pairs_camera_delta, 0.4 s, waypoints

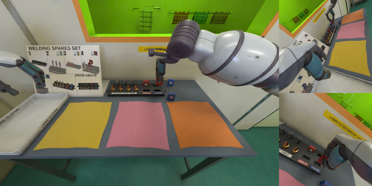R 116 -91 537, 0 71 70, -1 -70 71, 9, tips 22 41 153, 29 70 155, 5 71 154. L -446 -22 366, 0 77 64, -75 42 -51, 50, tips 21 -23 153, 30 -93 155, 5 -93 154. Base. Head 0 40. Camera 400, 0 -76 -64

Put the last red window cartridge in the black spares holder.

R: position x=-69 y=+10 z=+19 rotation rx=+0.3 ry=+0.6 rz=+0.4 grip=-9 thumb thumb_x=+1 thumb_y=+11 thumb_z=-3 index index_x=+0 index_y=-8 index_z=-3 middle middle_x=+0 middle_y=-4 middle_z=-2 | L: position x=+0 y=+0 z=+0 rotation rx=+0.1 ry=+0.1 rz=-0.1 grip=+1 thumb thumb_x=+0 thumb_y=+0 thumb_z=+0 | base forward=+0 left=+0 turn_left=+0.0
